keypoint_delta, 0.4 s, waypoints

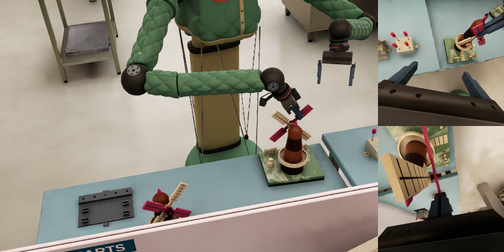R 342 1023 1339, 54 84 5, -10 0 100, 4. L 506 979 1482, -14 82 -55, -97 0 25, 110. Base. Camera 1269, -5 61 79, 100 8 0

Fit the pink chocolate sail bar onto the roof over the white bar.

R501501494500499504501499495 L500500500 B500500500
